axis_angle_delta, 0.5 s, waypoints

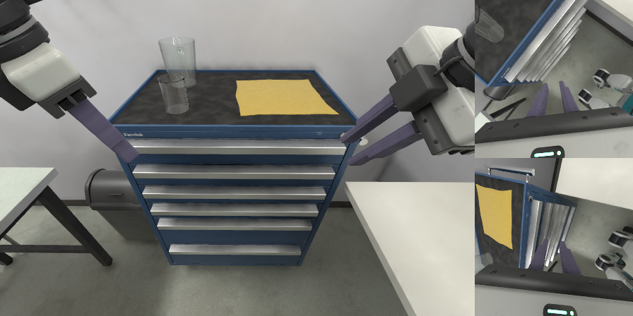R 427 -195 1040, 44 14 -89, -89 -8 -46, 30. L 427 190 1042, 25 -19 -95, -68 -73 -4, 30. Base. Head 0 40. Camera 156 0 1248, 76 0 -65, 0 -100 0

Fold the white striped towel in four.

right position: -0.1 0.0 0.0; rotation: -0.02 -1.00 -0.07 0.1
left position: -0.1 0.0 0.0; rotation: -0.06 -0.99 0.13 0.1
base: 1.7 0.0 -0.3
head: -0.1 0.0
